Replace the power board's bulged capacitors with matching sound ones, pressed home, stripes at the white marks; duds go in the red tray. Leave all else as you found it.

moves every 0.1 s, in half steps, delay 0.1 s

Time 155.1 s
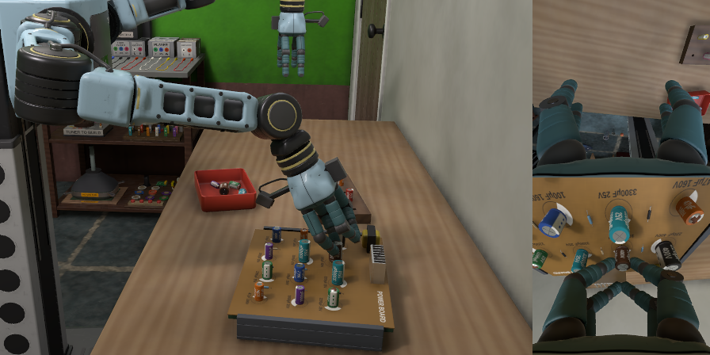C520 R531597456551586493518497598014t519487631i519517631m481506627r481495627e430536443 L515558620500600500508500400112t519566631i519434631m481434631r481566631e452514662

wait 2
R500504500
R502508500
R502512500
R502514500
R502516500
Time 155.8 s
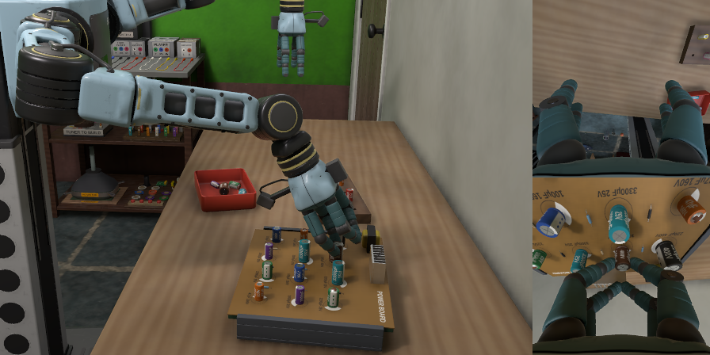C520 R532597456551586493518497598014t519487631i519517631m481506627r481495627e430536443 L515558620500600500508500400112t519566631i519434631m481434631r481566631e452514661

R502520500i499468482m500484490r500516490
R502522498
R502526498i499467482m500483490r500517490
R502528498t500522489m500481488r500519488
R502530498t500523488i500465480m500479487r500521487
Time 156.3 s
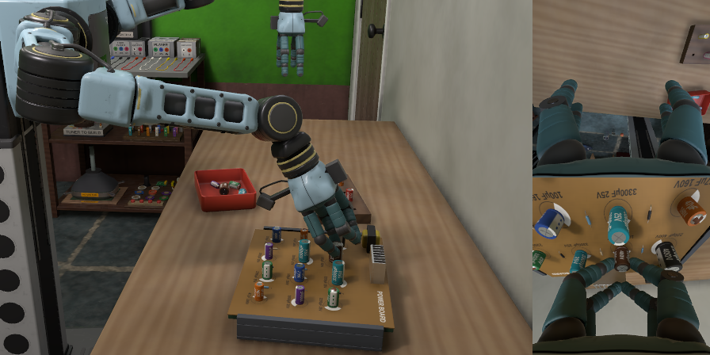C520 R532597456551586493518497598014t518486631i519516631m481505627r481495627e431536443 L515558620500600500508500400112t519566631i519434631m481434631r481566631e452514661

R502530498t500524487i500464478m500478485r500522485
R502522498t500525487i500462477m500477484r500523484
Rt500527486i500460475m500474482r500525482
Rt501528484i500459472m500473479r500527479
Ri500458471m500472479r500528479
hold
R502514500t500529484
R498502500
R496496503
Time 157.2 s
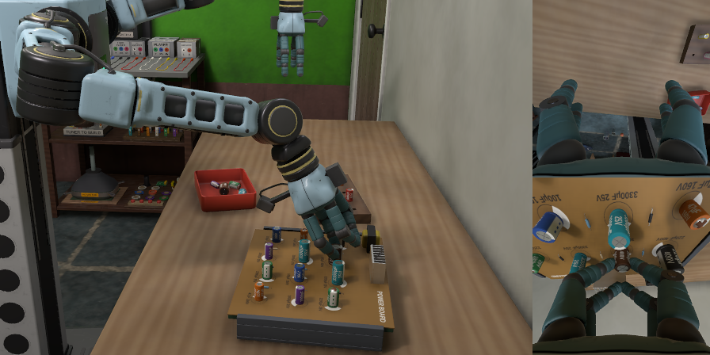C520 R532599456551586493518497598013t519487630i519516631m481505627r481495627e431536443 L515558620500600500508500400112t519566631i519434631m481434631r481566631e452514661

R498494502
R498494502
hold
R498494502
Rt500528484i500459472m500473480r500527480
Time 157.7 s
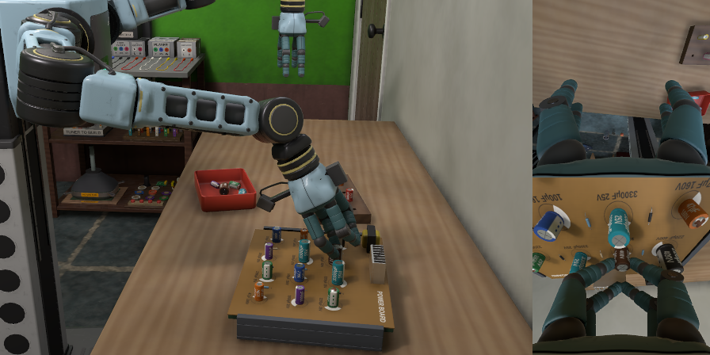C520 R532598456551586493518498598013t519487630i519516631m481505627r481495627e430536443 L515558620500600500508500400112t519566631i519434631m481434631r481566631e452514661

R498494502500500500500
hold
Ri500459473m500474481r500526481
Rt500522489i500467482m500479486r500520486
R496496503t500508497i500488496m500493496r500507496
R496498503t500499500i500501500m500501500r500499500
Rt500497500i500503500m500503500r500497500
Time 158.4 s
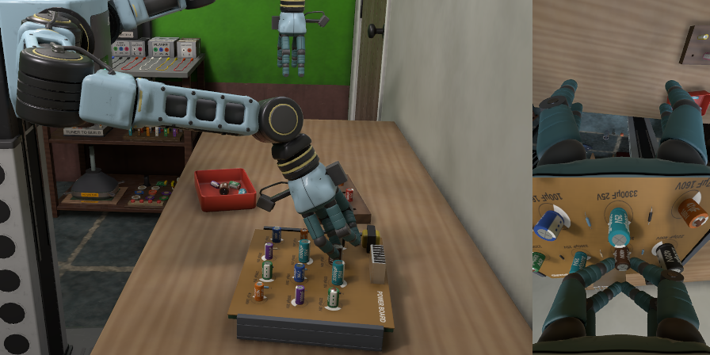C520 R532598456551586493518497598015t519486630i519517631m481506627r481494627e430536443 L515558620500600500508500400112t519566631i519434631m481434631r481566631e452514662

Rt500495499i500505499m500505500r500496500
Rt500493500i500506499m500510502r500490502
Ri500504500m500511503r500488503
Ri500501500m500510503r500489503
Rm500507502r500492502
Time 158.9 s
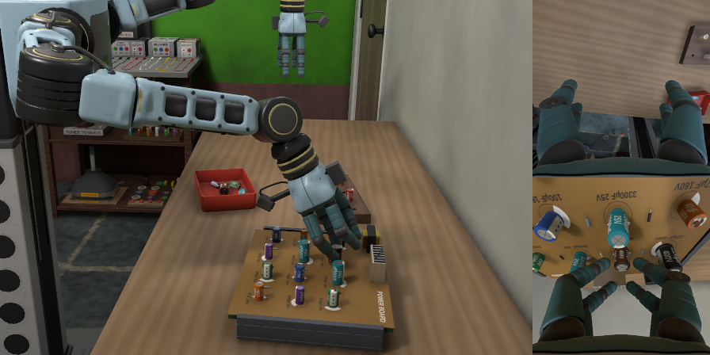C520 R532598456551586493518497598029t519478630i519523631m481516629r481484629e430536443 L515558620500600500508500400112t519566631i519434631m481434631r481566631e452514662

R498498500m500505501
R498496500m500503501r500497501
R498480500
R498460498
R495442481501500504500
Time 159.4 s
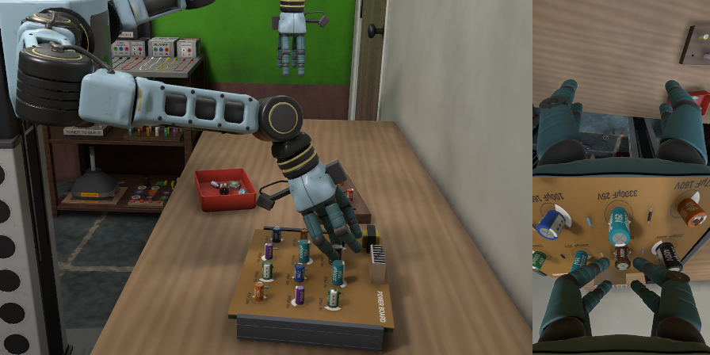C520 R532598456551586493518497598029t519477631i519523631m481522631r481478631e430536443 L515558620500600500508500400112t519566631i519434631m481434631r481566631e452514662

R493436455499500508500t500503500i500497500m500498500r500502500
R489450419500500514500t500508498i500487496m500486496r500513496e504486499
R487470391501502520500t500503500i500497500m500498500r500502500e512488502
R486492377501502522500t500510497i500484494m500483494r500517494e523492506
R485508381501502522500t500498502i500504502m500505502r500496502
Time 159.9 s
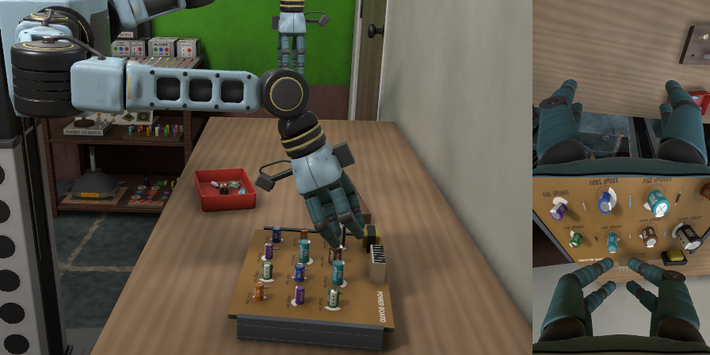C520 R530587442543590493519498598017t519483630i519516629m481515630r481484630e429533442 L515558620500600500508500400112t519566631i519434631m481434631r481566631e452514662

R488518409499500516500
R490522439498500512500i500508503m500509503
R493516471
R496508488498502502500
hold
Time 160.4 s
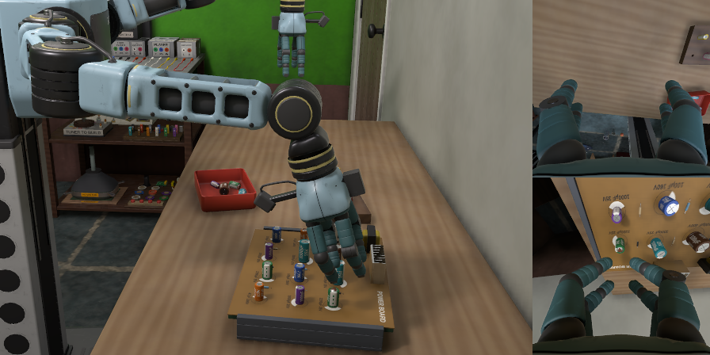C520 R528591426534594494519500598021t519481631i519519631m481519631r481482631e434534444 L515558620500600500508500400112t519566631i519434631m481434631r481566631e452514662

hold
hold
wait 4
R498518502
R500540502
R500552502
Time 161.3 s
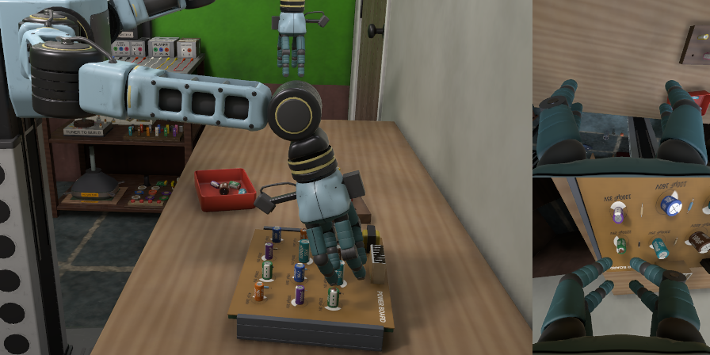C520 R528592426534594493519500598022t519481632i519519631m481519631r481481631e434534444 L515558620500600500508500400112t519566631i519434631m481434631r481566631e452514662

R498548502
R498530502
hold
R496502503
Rt500506500i500496500m500495500r500505500
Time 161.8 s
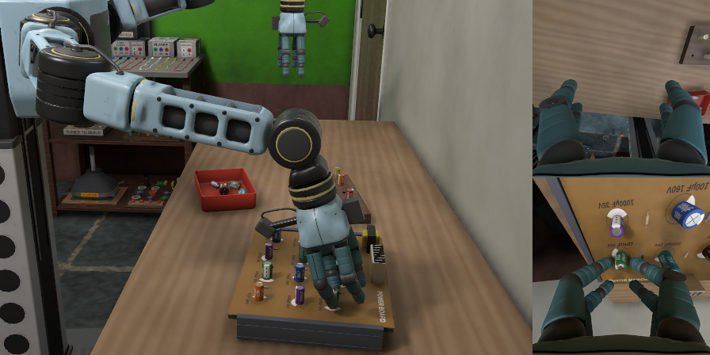C520 R528600426534594493519500598022t519481632i519519631m481519631r481481631e435536445 L515558620500600500508500400112t519566631i519434631m481434631r481566631e452514662

hold
Rt500506499i500496500m500495500r500505500
Ri500496500m500495500r500505500
Rt500501499i500496500m500495500r500505500
Rt500501500i500499500m500499500r500501500
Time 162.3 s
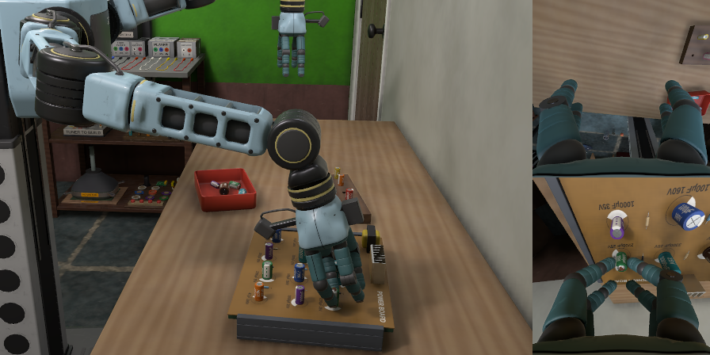C520 R528600426534594493519500598014t519486631i519516631m481515631r481486631e435536445 L515558620500600500508500400112t519566631i519434631m481434631r481566631e452514662

Rt500516493i500478490m500479489r500521489
Rt500529483i500461473m500463472r500537472
Rt500534476i500455462m500459462r500541462
Rt500531479i500458465m500465469r500535469
Rt500530480m500465470r500535470
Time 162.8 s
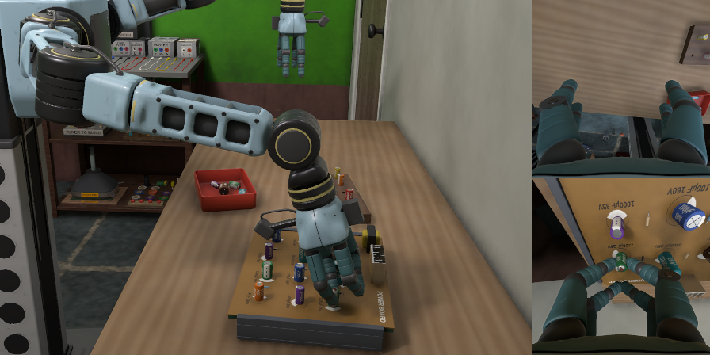C520 R528601426534594493519500598008t519489630i519513631m481505628r481495628e435536445 L516558620500600500508500400112t519566631i519434631m481434631r481566631e452514662

R498496502t500531480i500457464m500465469r500536469
Ri500456463m500464468r500536468
hold
hold
R498486502
R498472502
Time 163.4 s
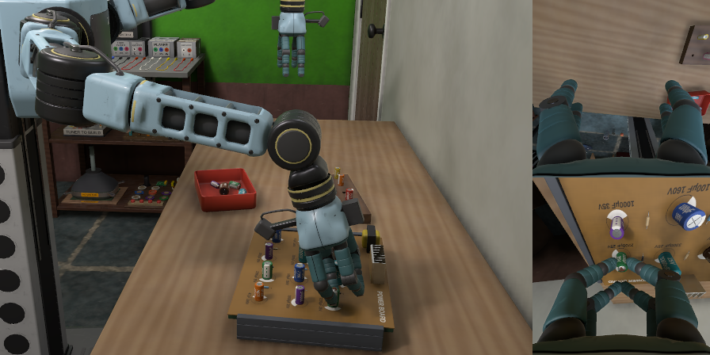C520 R528601426534594493519500598008t519489630i519513631m481505628r481496628e435536445 L515558620500600500508500400112t519566631i519434631m481434631r481566631e452514662

R498450502
R497428507500498500500
R494418525500488498500
R494418550500476498500m500465469
R490438593499456494500
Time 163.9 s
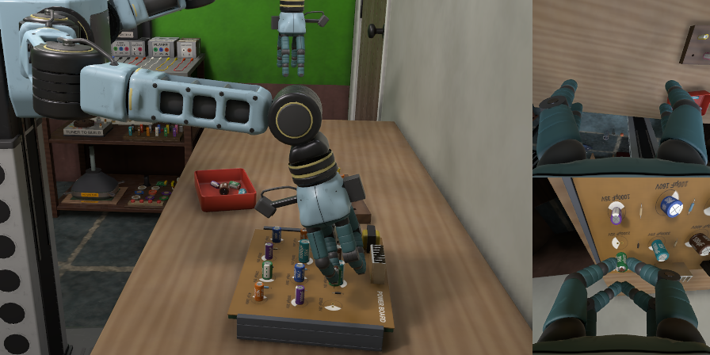C520 R528593426534594493519500598008t519489630i519513631m481505628r481496628e434534444 L515558620500600500508500400112t519566631i519434631m481434631r481566631e452514662

R488460631501438492500
R482480657502426489500t499530481r500535469
R478486666504420489500
R468492667504420489500
R459494664506422489500
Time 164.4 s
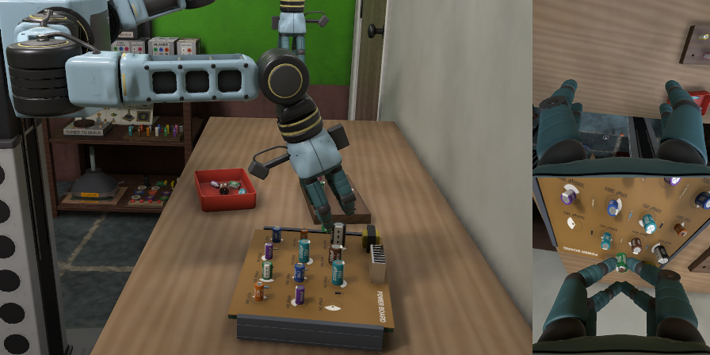C520 R526582452539592509476500597008t518489630i519513630m481505628r481496628e428533442 L515558620500600500508500400112t519566631i519434631m481434631r481566631e452514662

R447496660507426491500
R436498656509430493500
R427500651509432493500
R418502649509436494500
R413502643509438494500
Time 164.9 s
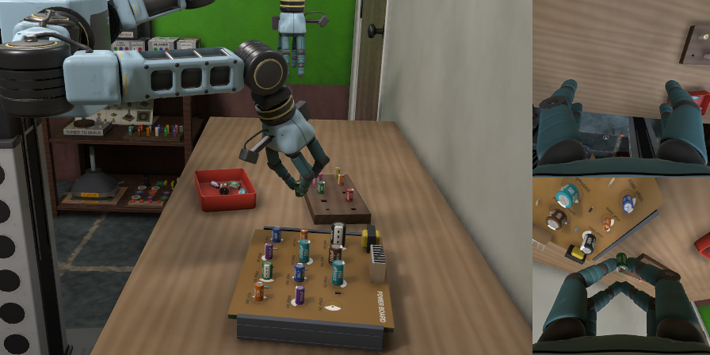C520 R516581485535588532431501572008t518489630i519513630m481505628r481496628e425533441 L515558620500600500508500400112t519566631i519434631m481434631r481566631e452514662

R407504638510440496500
R404504635510442496500
R402506633510444498500e521500505
R402506633508444499500e532500509 Le502498498
R403508631508446501500e545502513
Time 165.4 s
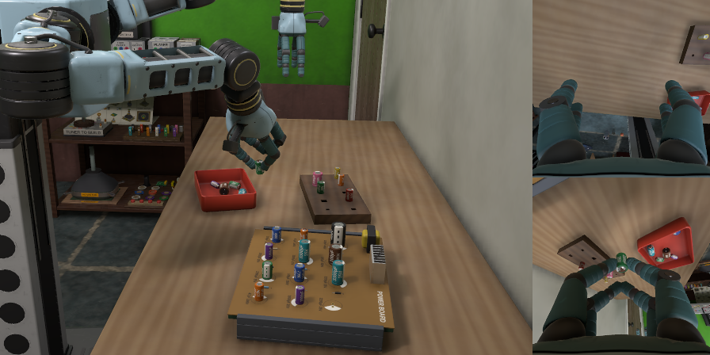C520 R499582511522585547409501541008t518489630i519513630m481505628r481496628e425533441 L515558620500600500508500400112t519566631i519434631m481434631r481566631e452514662

R411520617508450501500e549508516
R425534599508458501500
R450548565506472501500
R471554533
R487540510
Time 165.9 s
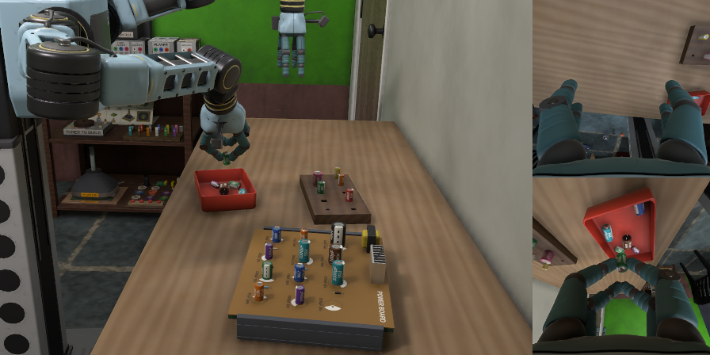C520 R480587537503582557400500506008t518489630i519513630m481505628r481496628e433535444 L515558620500600500508500400112t519566631i519434631m481434631r481566631e452514661

hold
hold
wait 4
R500500500
Rt501529482i499456462
hold
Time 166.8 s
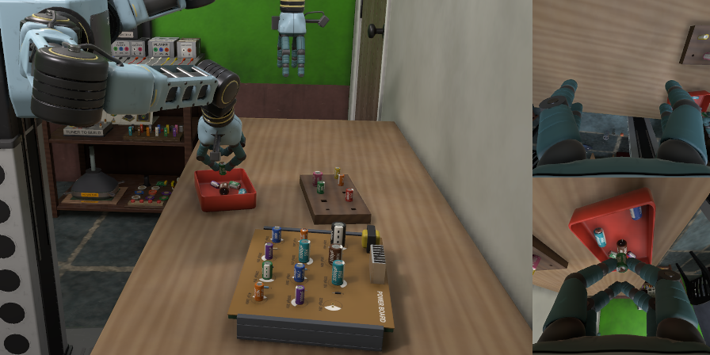C520 R479592538502582557400500504008t518489630i519513630m481505628r481496628e434536445 L515558620500600500508500400112t519566631i519434631m481434631r481566631e452514662

hold
R498518502
R498538502
R498558502
R498564502
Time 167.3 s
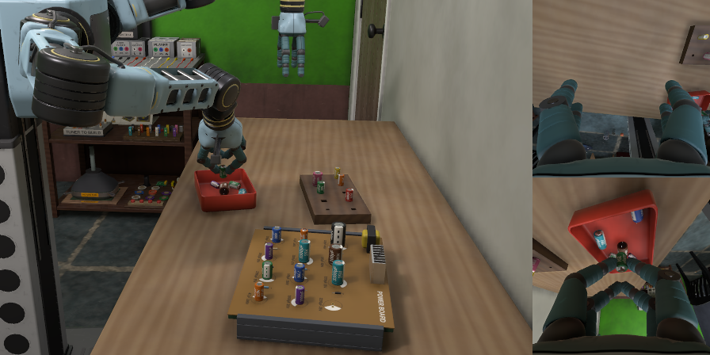C520 R479595538502582557400500504008t519489630i519513630m481505628r481496628e435537445 L515558620500600500508500400112t519566631i519434631m481434631r481566631e452514662

R498556502500500498500
R498542502t499523487i500463473m500471478r500529478
Rt500508496i500486493m500489494r500511494
Rt500499500i500501500m500501500r500499500
R498500500t500497500i500503500m500503500r500497500
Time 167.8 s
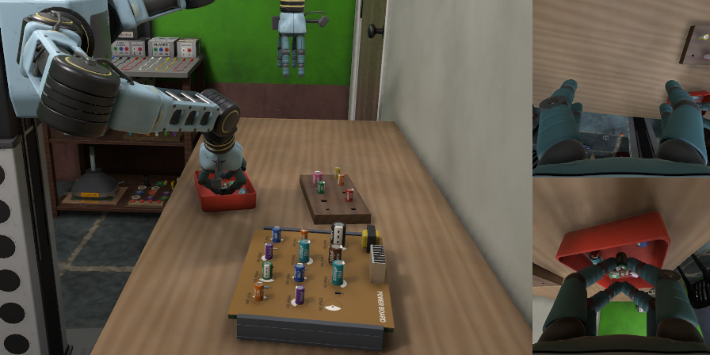C520 R479605539502582557400500503008t519489630i519513631m481505628r481495628e437540446 L515558620500600500508500400112t519566631i519434631m481434631r481566631e452514662

Rt500495500i500505500m500505500r500495500
Rt500494500i500505500m500508501r500491501
Rt500495501m500509502r500491502
Ri500502500m500508502r500492502
Rt499499501m500506502r500494502
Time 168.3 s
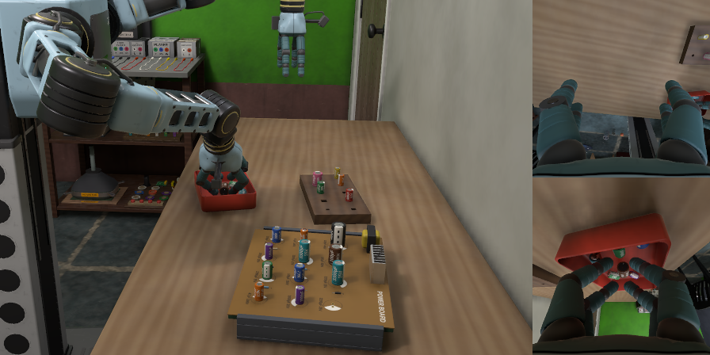C520 R479606539502582557400500504021t519482630i519519631m481513629r481487629e437540446 L515558620500600500508500400112t519566631i519434631m481434631r481566631e452514662

hold
hold
R498476500
R502452502500502500500
R527432504498514500500m500501500
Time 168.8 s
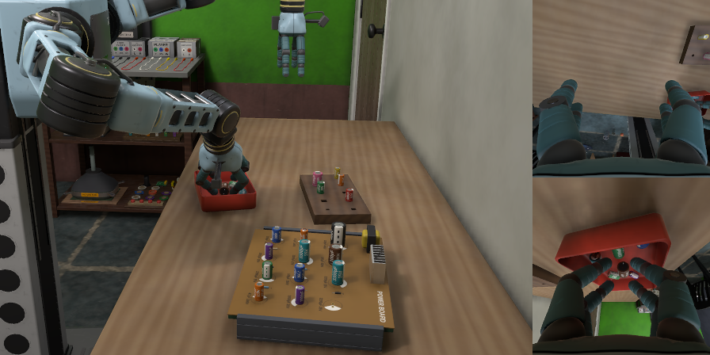C520 R479605539502582557400500504023t518480631i519520631m481518631r481481631e436540446 L515558620500600500508500400112t519566631i519434631m481434631r481566631e452514662

R558430505496530501500
R601444510496552501500e547484525
R636462513494570501500
R656482514494582503500
R664494512494586503500
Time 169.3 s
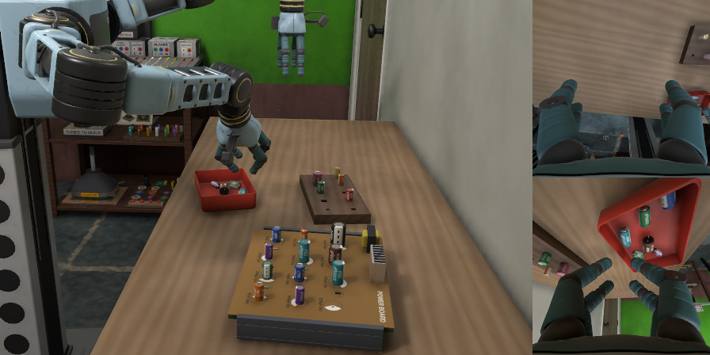C520 R491594539512583554403500523023t518480631i519520631m481519631r481481631e442537449 L515558620500600500508500400112t519566631i519434631m481434631r481566631e452514661

R662504511494586503500
R653510510494580501500e584502584
R623518509494566501500e569502576
R586522505496546499500
R545518503498526498500
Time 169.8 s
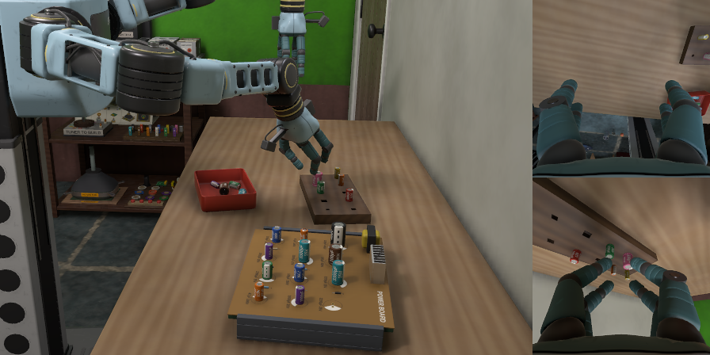C520 R527594542538586533435499576023t518480631i519520631m481519631r481481631e459537463 L516558620500600500508500400112t519566631i519434631m481434631r481566631e452514662

hold
hold
R498502498
hold
hold
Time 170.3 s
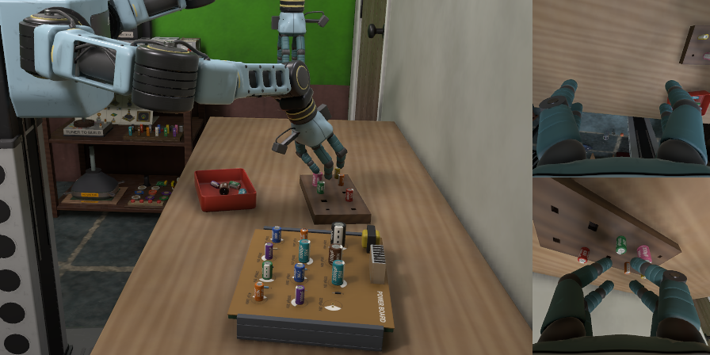C520 R533596542542587528444500583023t518481631i519520631m481519631r481481631e462537468 L515558620500600500508500400112t519566631i519434631m481434631r481566631e452514662

hold
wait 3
R496512501500502500500
R496524501
R496534501
R496530501
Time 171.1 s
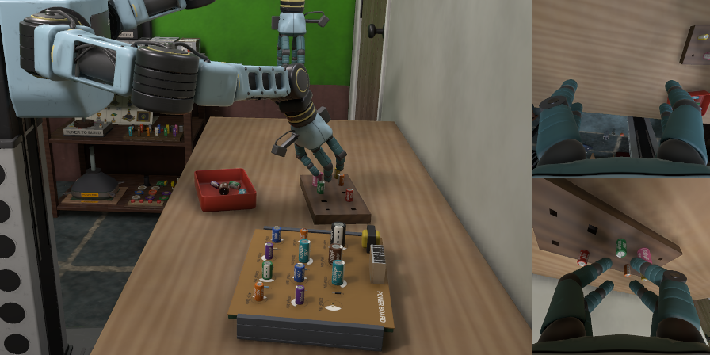C520 R533598542542587528444500583023t518481631i519520631m481519631r481481631e462538468 L515558620500600500508500400112t519566631i519434631m481434631r481566631e452514662

R496522501
hold
hold
Rt500505500i500496500m500496500r500505500
hold
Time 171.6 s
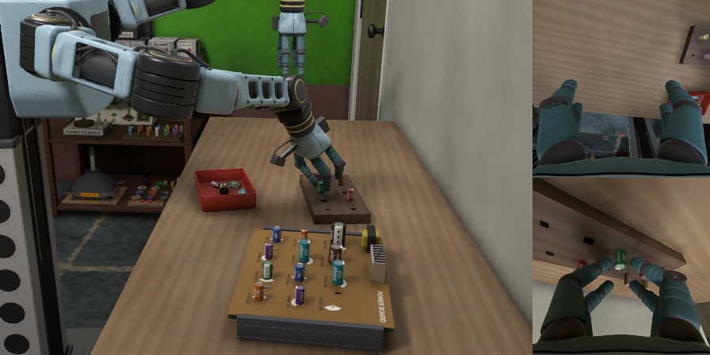C520 R533603542542587528444500583023t518481631i519520631m481519631r481481631e462540468 L515558620500600500508500400112t519566631i519434631m481434631r481566631e452514662

Rt500505500i500496500m500496500
Rt500505500i500496500m500496500r500505500
Ri500496500m500496500
Rt500501500i500499500m500498500r500501500
Rt500513494i500480491m500481492r500519491
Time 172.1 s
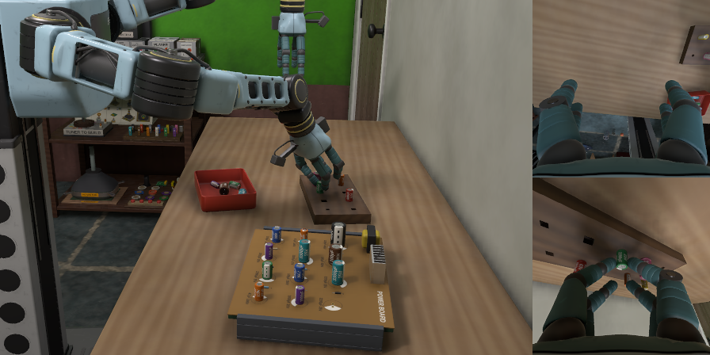C520 R533603542542587528444500583013t518487632i519516631m481514631r481487631e462540468 L515558620500600500508500400112t519566631i519434631m481434631r481566631e452514662

Rt500524485i500464477m500467478r500533477
Rt500525485i500463475m500467477r500533476
Rt500522488i500466479m500475483r500525483
Rt500521489m500476484r500524484
R498498498t500519491i500469482m500479487r500521487
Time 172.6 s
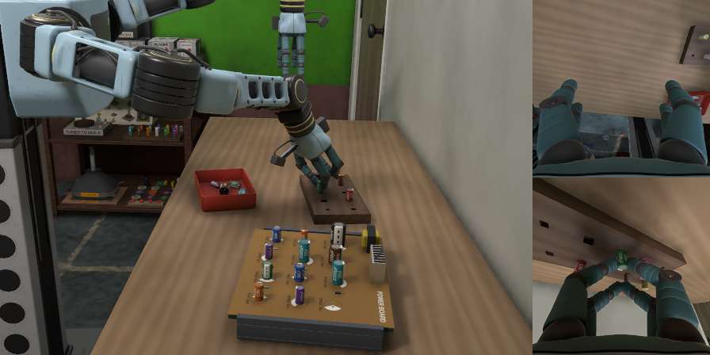C520 R533603542542587528444500583008t518490630i519514631m481505628r481496627e462540468 L515558620500600500508500400112t519566631i519434631m481434631r481566631e452514662

Rt500513495i500477489m500487493r500514493
Rt500509497i500483493m500493497r500508497
Rr500508497
R498488500t500509497i500485494m500494497r500507497
R498472500t500509497m500494497
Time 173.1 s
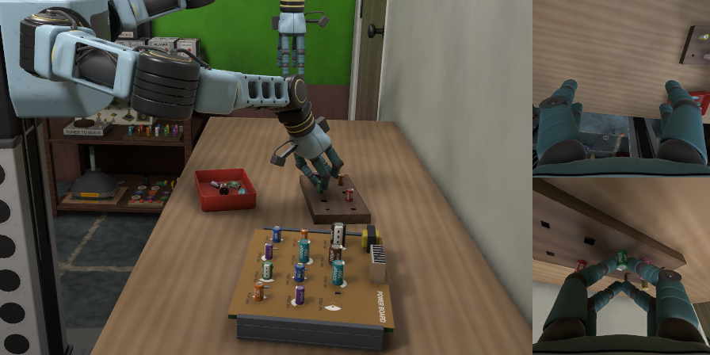C520 R533603542542587528444500583010t518488631i519514631m481506628r481495628e462540468 L515558620500600500508500400112t519566631i519434631m481434631r481566631e452514662

R498444500t500508497i500486494m500495497r500506497
R498420500i500487495m500495498r500505498
R497408482500506500500t500507497i500488495m500496498r500504498
R496414452500518502500i500487495m500495498r500505498
R494434412502534502500t500509497i500485494m500493497r500507497e464468453
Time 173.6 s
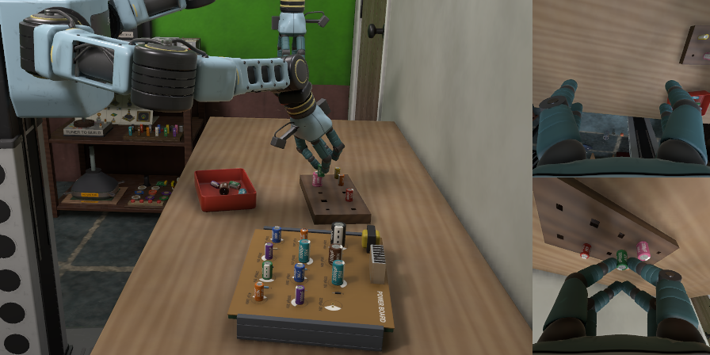C520 R533593542542586528444500583010t518488631i519514631m481507628r481495629e461536466 L515558620500600500508500400112t519566631i519434631m481434631r481566631e452514662

R494460373502548502500t500510496i500483493m500491496r500509496
R493478351502558500500t500512495i500481491m500489494r500511494
R491488339502562502500t500513494i500479490m500487493r500512493
R490492337500564502500t500514494i500478490m500486493r500513493
R490494337500564502500i500478489r500513493
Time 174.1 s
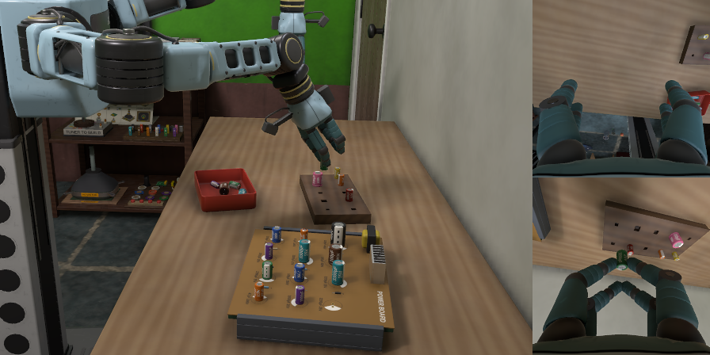C520 R532582516548586514475498597009t518488631i519514631m481507628r481495628e450532455 L515558620500600500508500400112t519566631i519434631m481434631r481566631e452514662

R490496337500564500500i500477489m500486493
R488498338500564500500
R488500336502564500500
R488500336502564500500
R488502338500564498500
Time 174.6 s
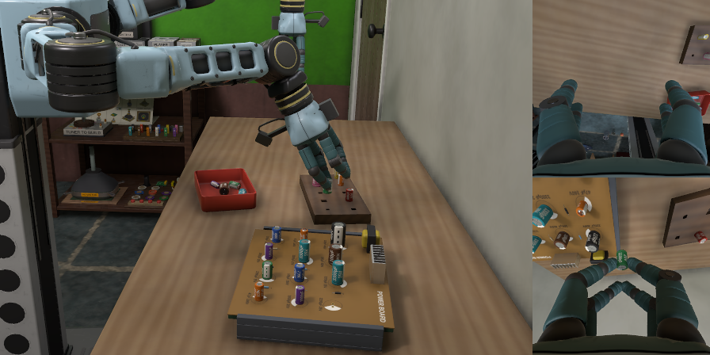C520 R530581482549587493520497598009t518489631i519514631m481506628r481496628e437532446 L515558620500600500508500400112t519566631i519434631m481434631r481566631e452514662

R487504340500564498500
R485506340500564500500
R485506340500564500500
R485508342500564498500e498496498
R486512346500562498500e508496501
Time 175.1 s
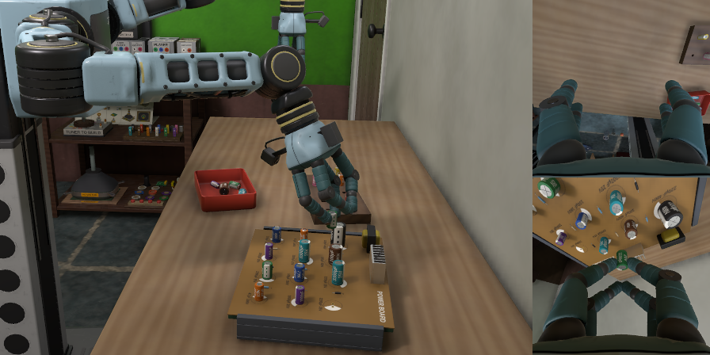C520 R528582447542587473561495579009t518489631i519514631m481506628r481496628e430533443 L515558620500600500508500400112t519566631i519434631m481434631r481566631e452514662

R488526374500550498500
R491546418500534498500
R494562460
R496566488
R498552500
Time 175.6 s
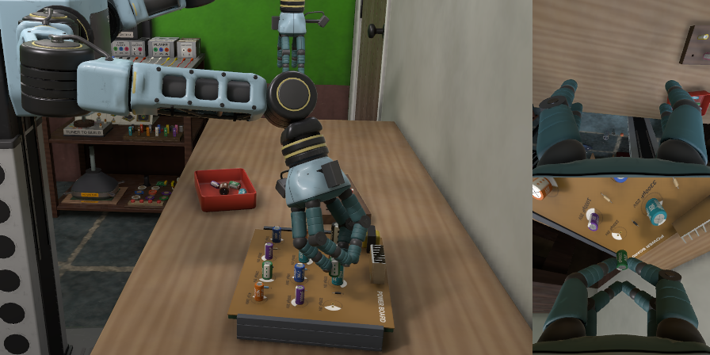C520 R526588424532587462583494556009t518489631i519514631m481506628r481496628e431533443 L515558620500600500508500400112t519566631i519434631m481434631r481566631e452514662

R498528502
Rt500509497i500484493m500493497r500507497
Rt500505498i500489496m500498499r500502499
hold
Ri500490496m500498499r500502499
